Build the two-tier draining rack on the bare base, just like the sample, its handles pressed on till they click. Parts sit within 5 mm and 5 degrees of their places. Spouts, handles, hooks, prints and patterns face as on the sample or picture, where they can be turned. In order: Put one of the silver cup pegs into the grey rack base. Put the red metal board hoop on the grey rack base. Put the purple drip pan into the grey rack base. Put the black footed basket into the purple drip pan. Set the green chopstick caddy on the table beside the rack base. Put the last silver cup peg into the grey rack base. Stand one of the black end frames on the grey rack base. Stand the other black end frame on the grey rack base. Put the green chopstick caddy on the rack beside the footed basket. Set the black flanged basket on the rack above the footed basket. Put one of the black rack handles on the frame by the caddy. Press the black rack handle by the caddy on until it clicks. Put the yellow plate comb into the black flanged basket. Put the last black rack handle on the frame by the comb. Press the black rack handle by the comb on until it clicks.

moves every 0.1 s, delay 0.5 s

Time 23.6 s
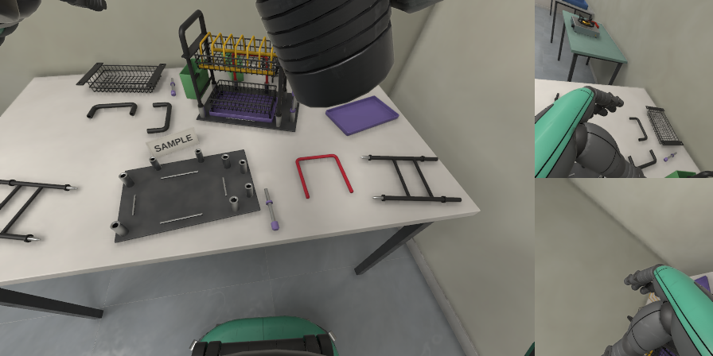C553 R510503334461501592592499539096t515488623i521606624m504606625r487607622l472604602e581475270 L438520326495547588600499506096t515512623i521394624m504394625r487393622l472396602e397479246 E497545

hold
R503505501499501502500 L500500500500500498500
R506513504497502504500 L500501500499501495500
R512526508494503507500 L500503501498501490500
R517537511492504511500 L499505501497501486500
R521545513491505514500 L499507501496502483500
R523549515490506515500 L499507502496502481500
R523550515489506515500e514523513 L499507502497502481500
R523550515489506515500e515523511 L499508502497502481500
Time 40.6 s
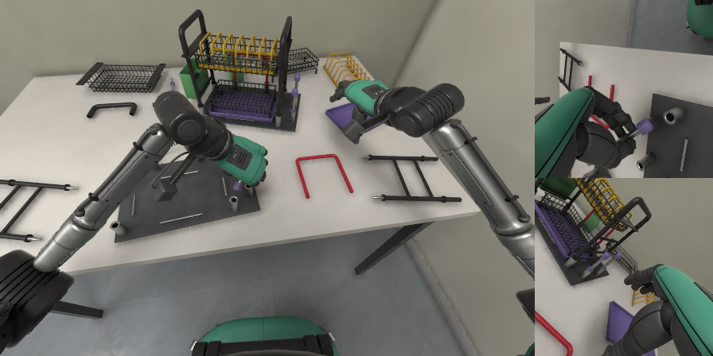C553 R549586359503592540466463587096t515488623i521606624m504606625r487607622l472604602e601582254 L487598328490583555411468532005t515464624i524443626m506444625r491460558l479463554e414585265 E497545

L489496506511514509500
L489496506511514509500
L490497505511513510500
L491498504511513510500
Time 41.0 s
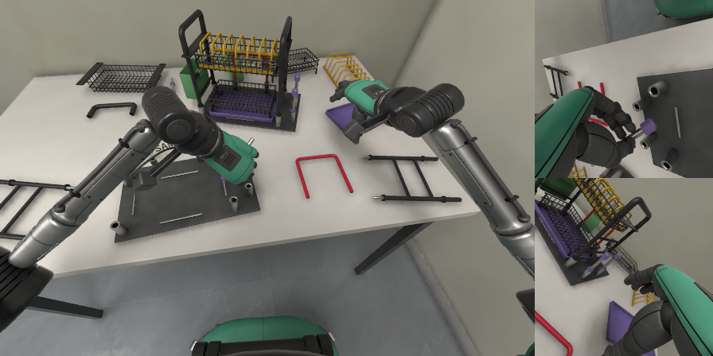C553 R549586359503592540466463587096t515488623i521606624m504606625r487607622l472604602e601582254 L482595332492572569423452542000t516458622i524445625m506447624r491460558l479463554e409580265 E497545

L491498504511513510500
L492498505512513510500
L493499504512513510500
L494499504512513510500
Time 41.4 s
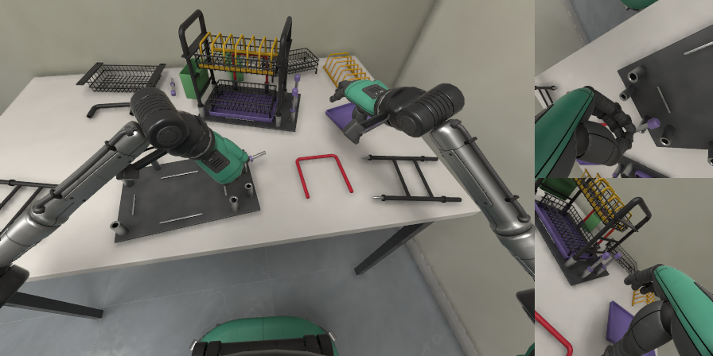C553 R549586359503592540466463587096t515488623i521606624m504606625r487607622l472604602e601582254 L477593335499558582442433546000t516455621i524446625m506448624r491460558l479463554e402576264 E497545

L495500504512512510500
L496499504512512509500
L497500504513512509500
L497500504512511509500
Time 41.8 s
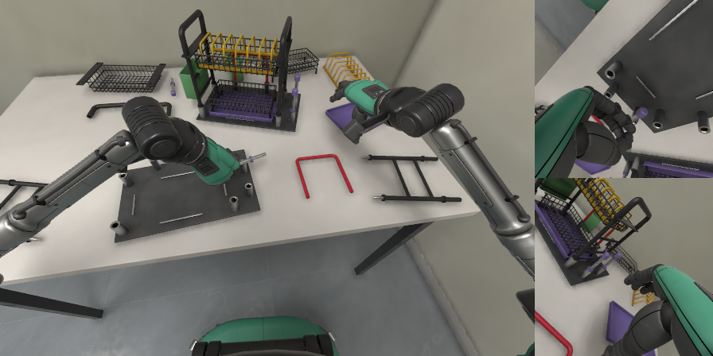C553 R549586359503592540466463587096t515488623i521606624m504606625r487607622l472604602e601582254 L474592337507544590461419543000t516455621i524446625m506448624r491460558l479463554e397573262 E497545

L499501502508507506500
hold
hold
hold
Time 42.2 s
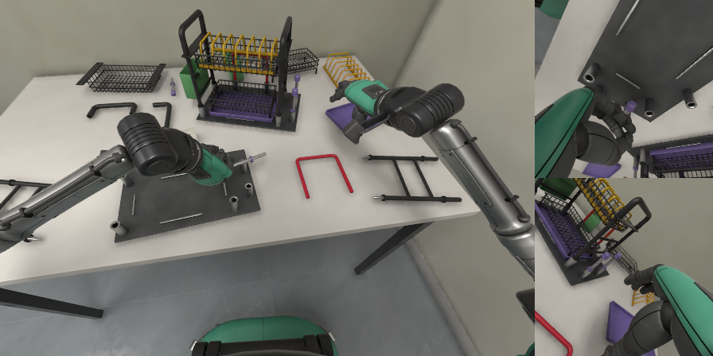C553 R549586359503592540466463587096t515488623i521606624m504606625r487607622l472604602e601582254 L473591339517532593477409535000t516455621i524446625m506448624r491460558l479463554e394571260 E497545

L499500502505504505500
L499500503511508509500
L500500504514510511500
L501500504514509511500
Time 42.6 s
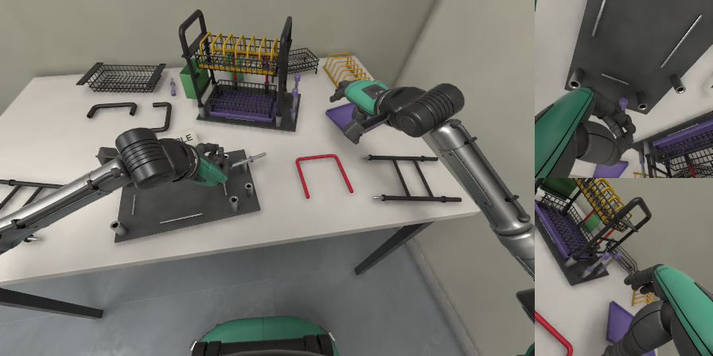C553 R549586359503592540466463587096t515488623i521606624m504606625r487607622l472604602e601582254 L472591340524522594488404525000t516455621i524446625m506448624r491460558l479463554e392570258 E497545

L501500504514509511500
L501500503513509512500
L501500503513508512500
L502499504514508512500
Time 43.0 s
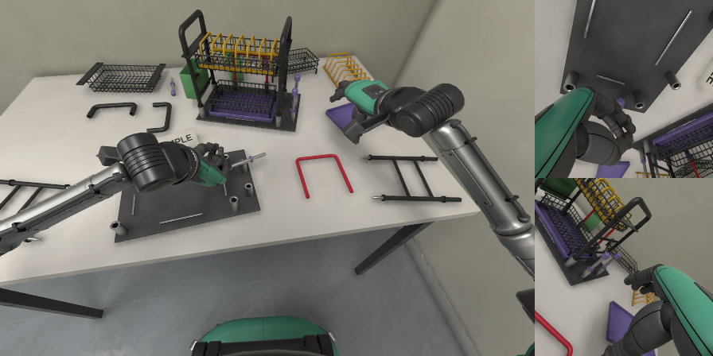C553 R549586359503592540466463587096t515488623i521606624m504606625r487607622l472604602e601582254 L472591341528517595495402519000t516455621i524446625m506448624r491460558l479463554e391569257 E497545

L502500504514507513500
L502499504513507513500
L503498503512507514500
L503498503512507514500
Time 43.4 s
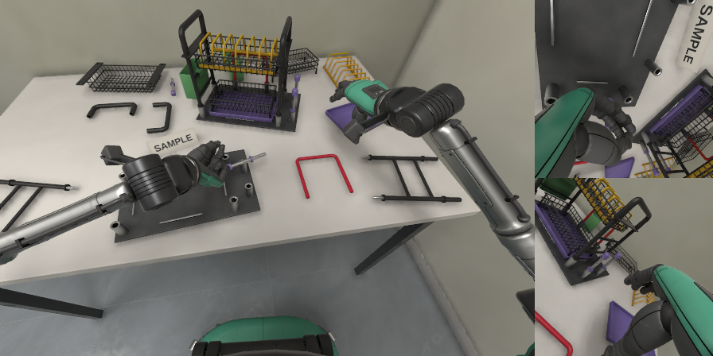C553 R549586359503592540466463587096t515488623i521606624m504606625r487607622l472604602e601582254 L473591342539504592512401499000t516455621i524446625m506448624r491460558l479463554e389569255 E497545

L504498503513507514500
L504498503512507514500
L504498503512506515500
L504498503512506515500
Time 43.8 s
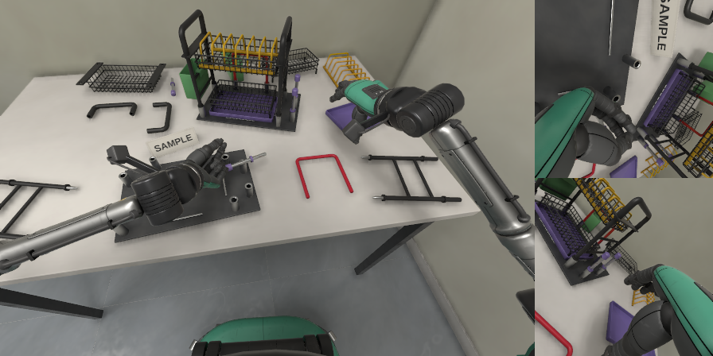C553 R549586359503592540466463587096t515488623i521606624m504606625r487607622l472604602e601582254 L474590344549494587530408476000t516455621i524446625m506448624r491460558l479463554e389569254 E497545

L505498502511506515500
L504497502511506515500
L505497502511506515500
L505497502511506516500
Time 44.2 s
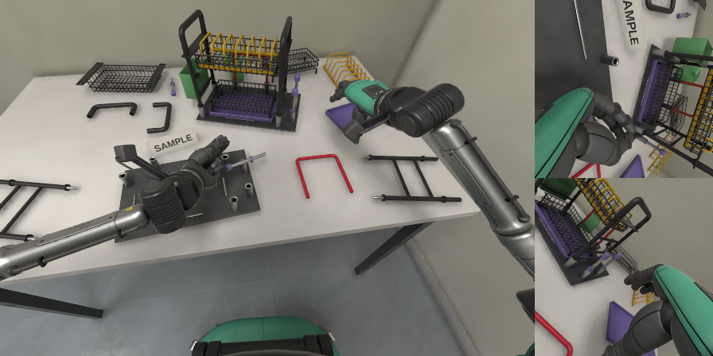C553 R549586359503592540466463587096t515488623i521606624m504606625r487607622l472604602e601582254 L476589345559490580544421457000t516455621i524446625m506448624r491460558l479463554e389569254 E497545

L505496503512506516500
L505496503512506515500
L506496503512506514500
L505495503513505514500
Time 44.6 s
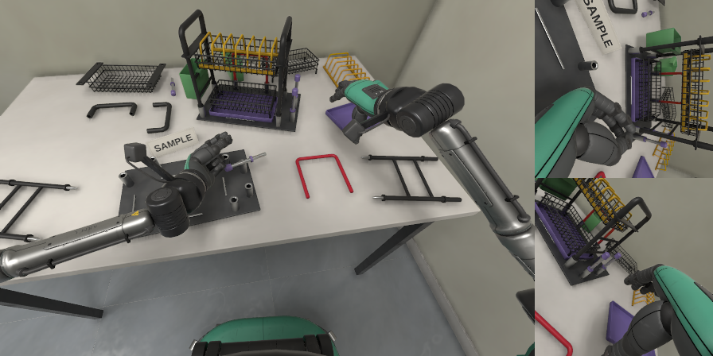C553 R549586359503592540466463587096t515488623i521606624m504606625r487607622l472604602e601582254 L479588346568491573555440442000t516455621i524446625m506448624r491460558l479463554e390569255 E497545

L505494503513505514500
L504494504513505514500
L504497504513505512500
L504502503512504510500
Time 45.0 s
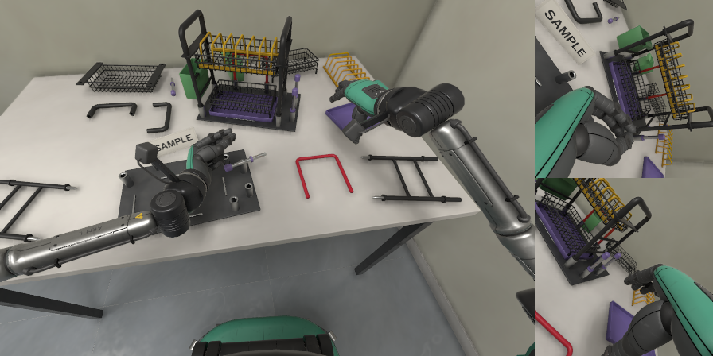C553 R549586359503592540466463587096t515488623i521606624m504606625r487607622l472604602e601582254 L481587347575495566560464429000t516455621i524446625m506448624r491460558l479463554e390569256 E497545

L502510502507503507500
L501515501503501503500
L500512500501500501500
hold
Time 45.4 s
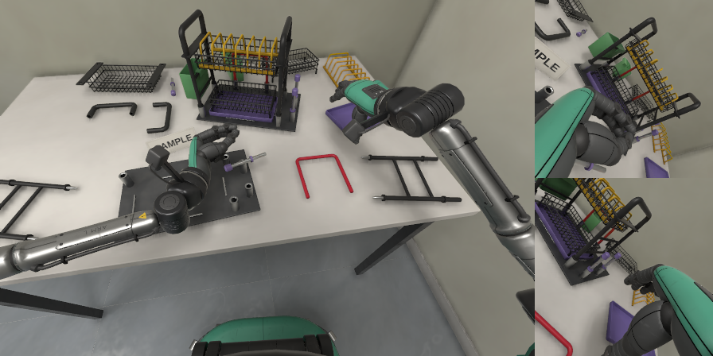C553 R549586359503592540466463587096t515488623i521606624m504606625r487607622l472604602e601582254 L483585348580498560560486421000t516455621i524446625m506448624r491460558l479463554e390568257 E497545

hold
hold
L501501499499500501500
L503501499
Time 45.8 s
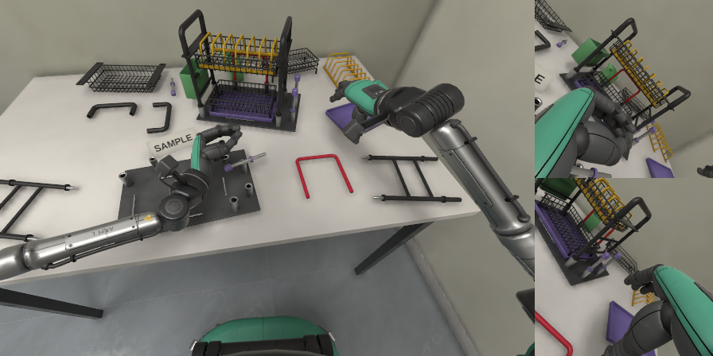C553 R549586359503592540466463587096t515488623i521606624m504606625r487607622l472604602e601582254 L484589349582500557557502418000t516455621i524446625m506448624r491460558l479463554e392570257 E497545

L504502499499499502500
L504502499498499503500
L505502498
L504502498499500502500
L503505499499500502500
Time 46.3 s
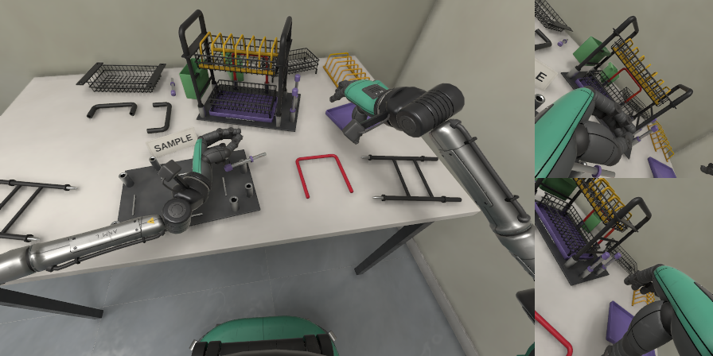C553 R549586359503592540466463587096t515488623i521606624m504606625r487607622l472604602e601582254 L485590348582501557557502418000t516455621i524446625m506448624r491460558l479463554e392570258 E497545

L502507500
L501509500
L500511499
L500514499
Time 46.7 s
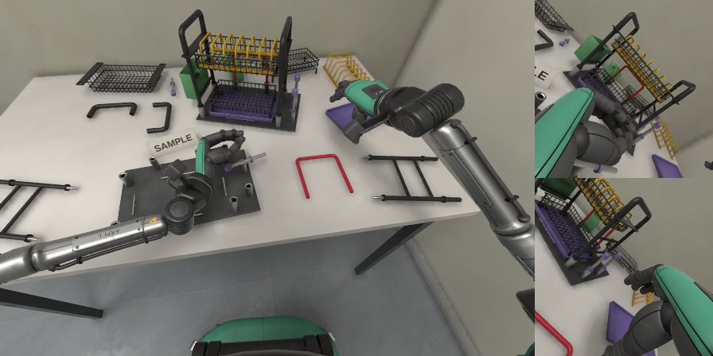C553 R549586359503592540466463587096t515488623i521606624m504606625r487607622l472604602e601582254 L486591348582504558558502418000t516455621i524446625m506448624r491460558l479463554e393571258 E497545

L500517500
L500518500
L500517500
L500510500
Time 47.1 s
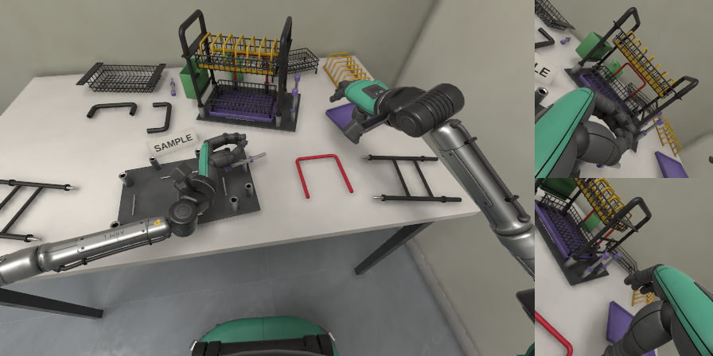C553 R549586359503592540466463587096t515488623i521606624m504606625r487607622l472604602e601582254 L487594348581506558558502418000t516455621i524446625m506448624r491460558l479463554e394572259 E497545

L500504499
hold
hold
hold
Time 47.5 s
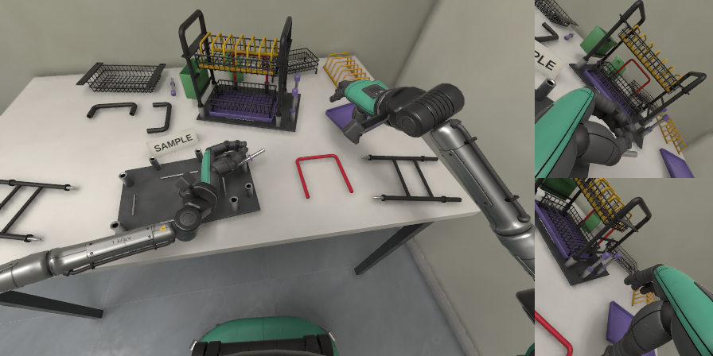C553 R549586359503592540466463587096t515488623i521606624m504606625r487607622l472604602e601582254 L487600348581506558558502418000t516455621i524446625m506448624r491460558l479463554e396574258 E497545

hold
Ri501500500r500492501l500499501
Ri502500500m501500500r500462496l502480507
Ri502500500m502500500r502437471l505448498
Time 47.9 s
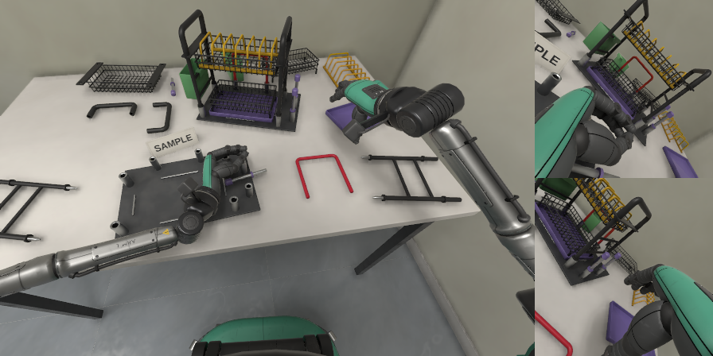C553 R549586359503592540466463587096t515488623i521606624m504606625r487607622l472604602e601582254 L487603348581506558558502418000t516455621i524446625m506448624r491460558l479463554e396575258 E497545

Rm502500500r502446450l507437471
Rr502473451l505458452
Rr501495472l502487461
Rl500500482
hold
Rt500505501i501491501m500494500r500500499l501500498 L500495499
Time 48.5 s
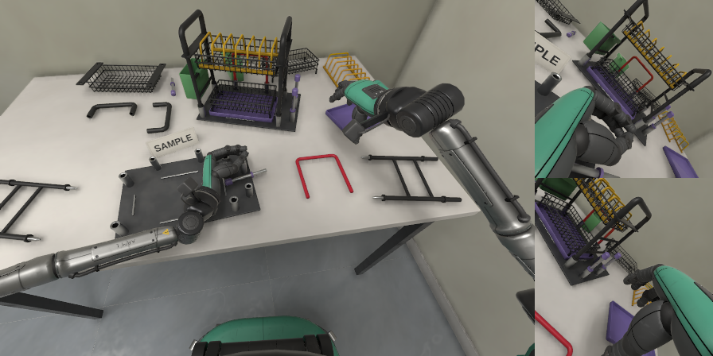C553 R549586359503592540466463587096t515488623i523605624m505606625r487567616l474581609e601582254 L487603348581506558558502418000t516455621i524446625m506448624r491460558l479463554e396575258 E497545

Rt500511501i501486501m500489500 L500486496
Rt500511501i500486501m500488500 L498479494499499496500
Rt500513500i500489500m500488500 L495479495497499490500
Rt500512500i500489500m500488500 L492482497496498485500
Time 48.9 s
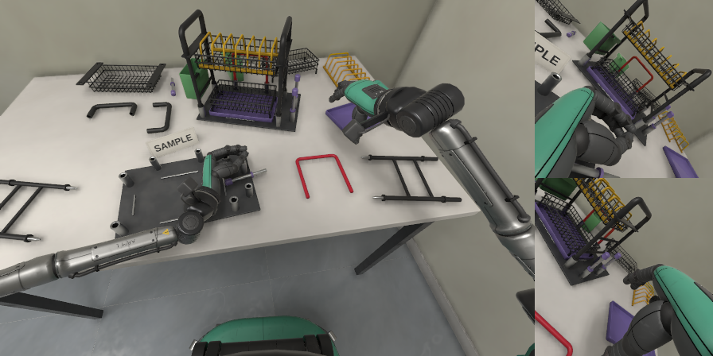C553 R549586359503592540466463587096t515488623i523606624m506606625r490540567l478539562e601582254 L487603348581506558558502418000t516455621i524446625m506448624r491460558l479463554e396575258 E497545

Rt500513500i500489500m500488500 L490485499496498483500
Rt500513500i500489500m500488500 L489488499496498482500
Rt500511500i500488500m500488500 L489489500496498481500
Rt500510500i500488500m500488500 L489490500496498480500
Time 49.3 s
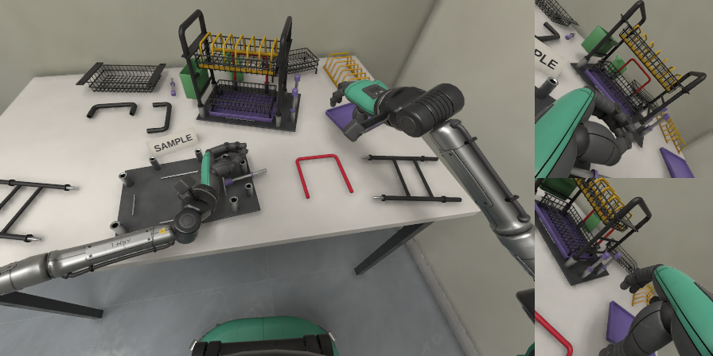C553 R549586359503592540466463587079t515499624i524591626m506595625r490540566l479539560e601582254 L486597346581504558558499419000t516455621i524446625m506448624r491460558l479463554e394573257 E497545

Rt500509500i500494500m500488500 L490490500496498480500
Rt500509500i500495500m500495500 L490491500495498480500
Rt500503500m500496500 L489491500495498480500
R496501499t500503500 L489491501495498481500
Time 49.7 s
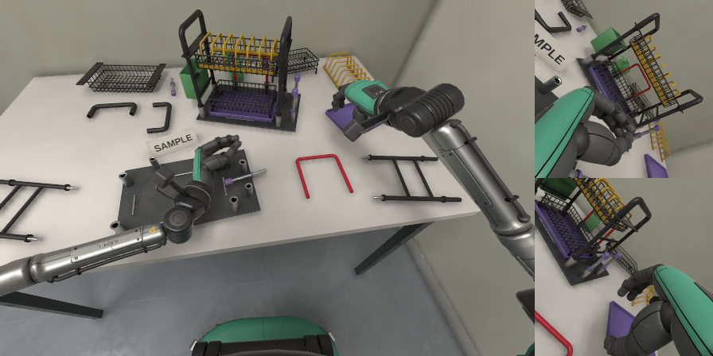C553 R549586359503592540466463587049t515514624i524577626m506580625r490540566l479539560e601582254 L482591346579489560558481421000t516455621i524446625m506448624r491460558l479463554e392573254 E497545

R488503497498499500500t500503499i500497499m500497499 L489492500496498481500
R477506494496498500500t501511497i499494498m500494498r500501498l500500498 L489492500496498480500
R465509491494497500500t500501500i500499500m500499500r500501500l500500499 L488493500496498480500
R457512488493497500500t500505499i500498499m500498499r500500499l500500499 L488493500496498480500
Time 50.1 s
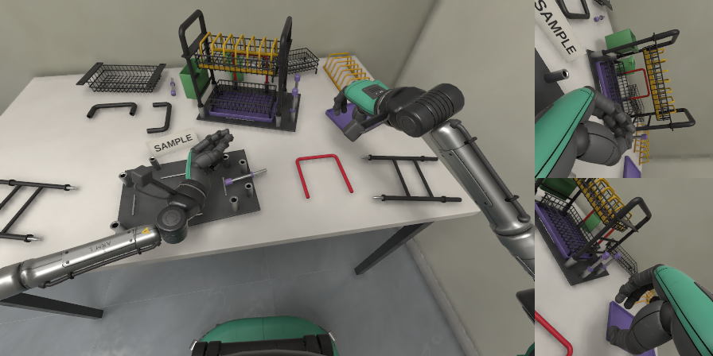C553 R549586359503592540466463587028t515525624i524568626m506568625r490540566l479539560e601582254 L478587346571472564552459425000t516455621i524446625m506448624r491460558l479463554e391573251 E497545

R452513487492497500500t499496502i500503501m500503501r500500501l500500501 L488494500496498481500
R450514486492496501500 L488495500496498481500
R450513486492496501500i500503501 L488495500496498480500
R450514486492496501500 L488495500496498480500
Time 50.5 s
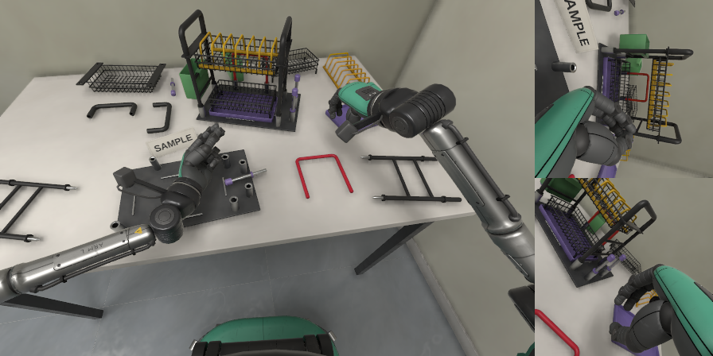C553 R543588358502593536464467587016t516532623i523563624m506563624r490540565l479539559e597584257 L473583346560458568540442429000t516455621i524446625m506448624r491460558l479463554e390573249 E497545

R450513486492496500500 L488494500496498480500
R450514486491496500500 L488495500496498480500
R450514486491496500500 L489496499496498480500
R452513487492496501500 L489496499496498481500
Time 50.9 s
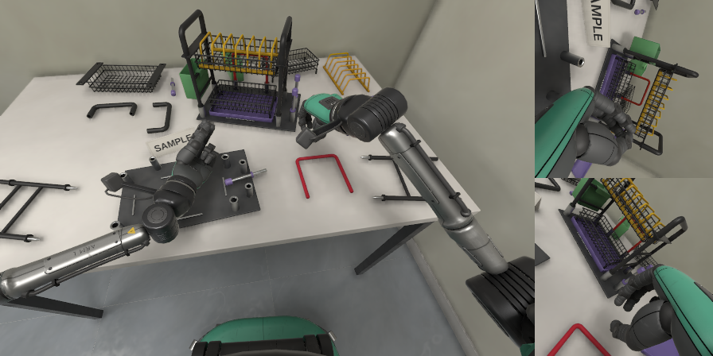C553 R525592353500596528461475588020t515529624i523565625m506565625r490540566l479539559e588587262 L468580347547449572526430433000t516455621i524446625m506448624r491460558l479463554e389573247 E497545

R456512488493496501500 L489496499497498481500
R464509490494497501500e480496510 L489497499497498480500
R474507492496497500500e492492512 L489497499497498480500
R485504496498498500500e499492510 L490498499496498480500e497497497
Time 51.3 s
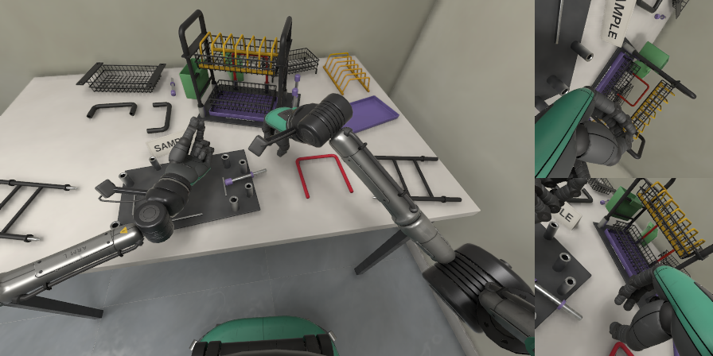C553 R502599346499599514455487588023t515528625i523566625m506566625r490540566l479539560e572590269 L462578347527442577504421439000t516455621i524446625m506448624r491460558l479463554e388573244 E497545

R494502498e501496505 L490498499497498480500
L490498499497498480500
L490499499497498480500
L490499499497498480500
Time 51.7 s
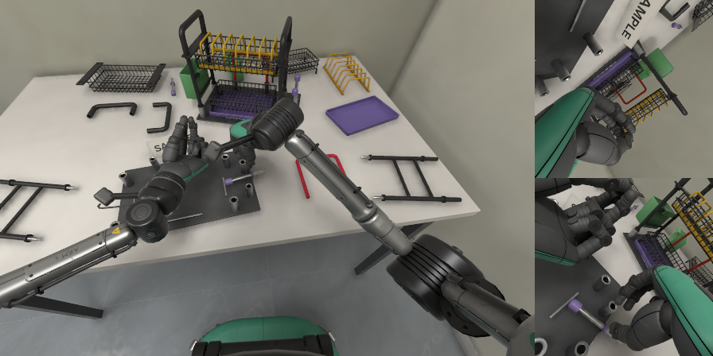C553 R485604341497600504451495587023t515528625i523566625m506566625r490540566l479539560e563589273 L456577347508441580483420443000t516455621i524446625m506448624r491460558l479463554e387573241 E497545

L490499499497498480500
L491499499497498481500
L491499498497498481500
L491499498497497480500
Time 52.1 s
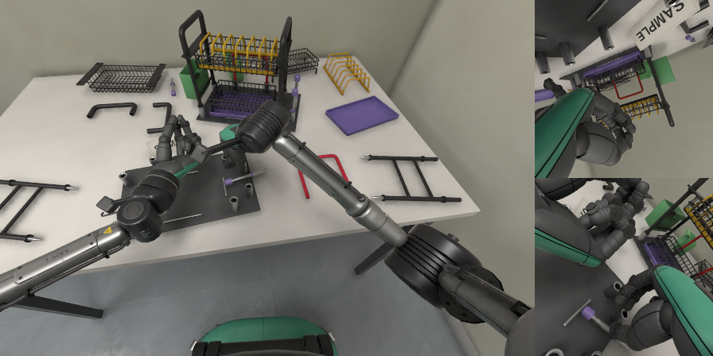C553 R482605340498600503450496586023t515528625i523566625m506566625r490540566l479539560e563588275 L451576346490445583463425446000t516455621i524446625m506448624r491460558l479463554e386573239 E497545

L492499498498497480500
L493499498498497480500
L493500498498498480500
L493500498498498480500
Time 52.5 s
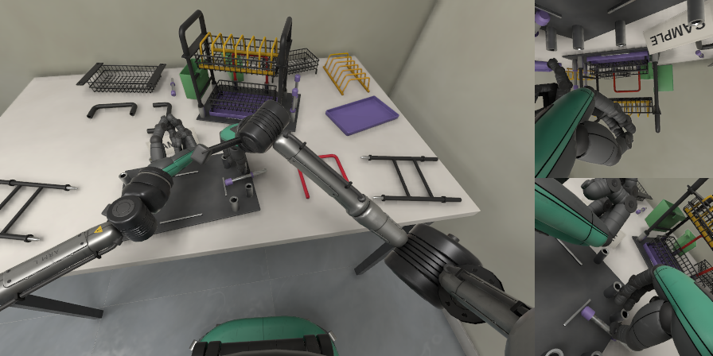C553 R482604340497600503449496586023t515528625i523566625m506566625r490540566l479539560e563588275 L447577346474454585444435448000t516455621i524446625m506448624r491460558l479463554e386573237 E497545

L493500498498498480500
L493499498498497480500
L493500498498497480500
L495500498498498484500
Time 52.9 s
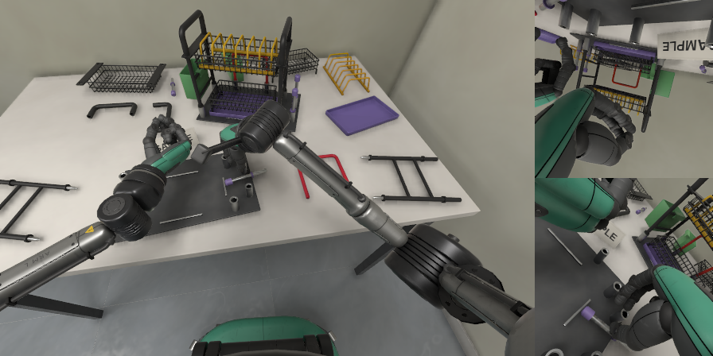C553 R482604340497600503449496586023t515528625i523566625m506566625r490540566l479539560e563588275 L443577345459467585430451448000t516455621i524446625m506448624r491460558l479463554e386573234 E497545

hold
hold
L500500500
hold
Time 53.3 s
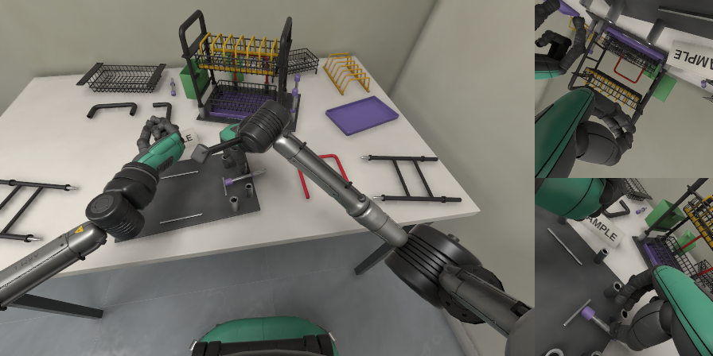C553 R482604340497600503449496586023t515528625i523566625m506566625r490540566l479539560e563588275 L439578345450483585421471447000t516455621i524446625m506448624r491460558l479463554e386574231 E497545

L500500500500500499500
L498500499499499492500
L496499498499498485500
L495498498499497481500
L495499498498497480500
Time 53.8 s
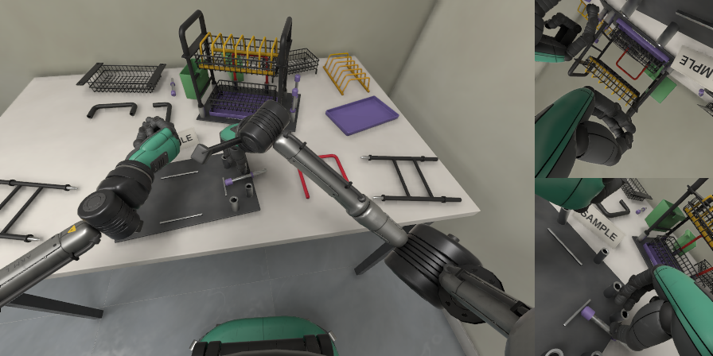C553 R482604340497600503450496586023t515528625i523566625m506566625r490540566l479539560e563588275 L438578344447490584418478446000t516455621i524446625m506448624r491460558l479463554e386574231 E497545

L495499498498497480500e501501494
L495499497499497480500e501502494
L496498497499497480500
L496499497499497480500
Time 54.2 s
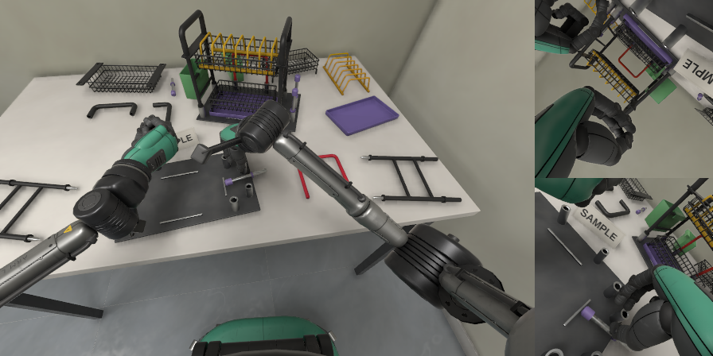C553 R482604340497600503449496586023t515528625i523566625m506566625r490540566l479539560e563588275 L437578344445500583417492445000t516455621i524446625m506448624r491460558l479463554e386575229 E497545

L496498498499497480500
L496499498499497480500
L497498498499497480500
L497497498499496480500
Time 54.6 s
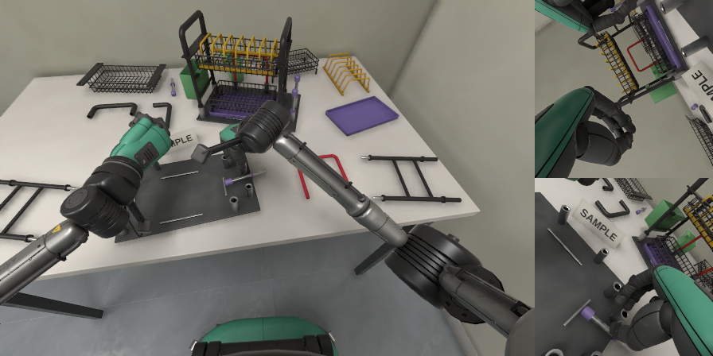C553 R482604340497600503449496586023t515528625i523566625m506566625r490540566l479539560e563588275 L435579343444518581420514441000t516455621i524446625m506448624r491460558l479463554e387576226 E497545

L497498498499496480500
L496497498500497480500
L496497499500497480500
L497496499500496481500
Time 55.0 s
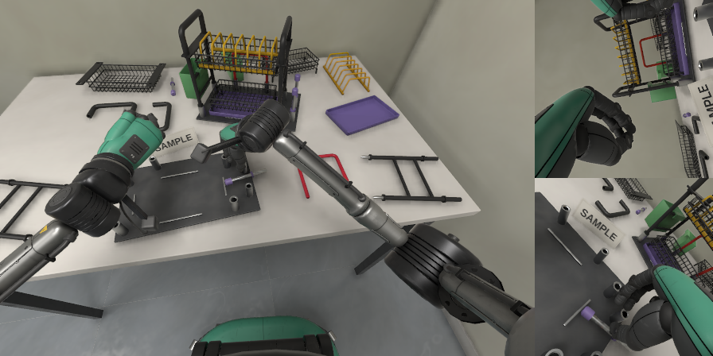C553 R482604340497600503449496586023t515528625i523566625m506566625r490540566l479539560e563588275 L433578342448535578429534438000t516455621i524446625m506448624r491460558l479463554e389578223 E497545

L497496499500496481500
R500500500 L497496499500496480500
L497496499500496480500
L497495499500496480500e509506496
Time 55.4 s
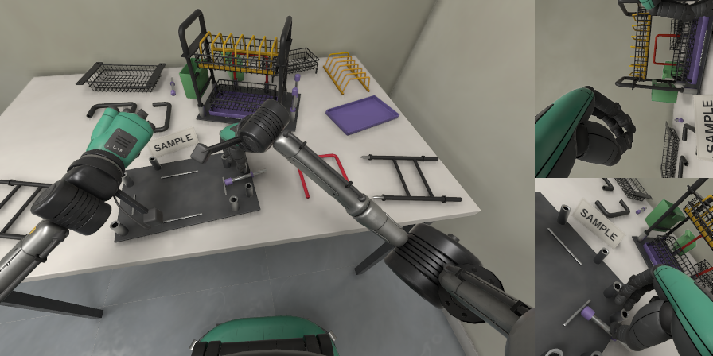C553 R482604340497600503449496586023t515528625i523566625m506566625r490540566l479539560e563588275 L432578341456548576442550435000t516455621i524446625m506448624r491460558l479463554e391581220 E497545

L497495499500496480500e509506496
L496495499500496481500
L496495499500496481500
L496494500501496480500
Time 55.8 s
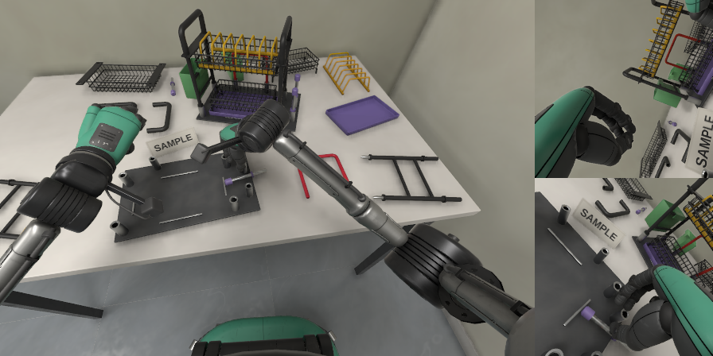C553 R482604340497600503450496586023t515528625i523566625m506566625r490540566l479539560e563588275 L431577341469560573465564432000t516455621i524446625m506448624r491460558l479463554e397586218 E497545

L495494501501496480500
L495494501501496480500
L494493501501495481500
L495493501501495481500
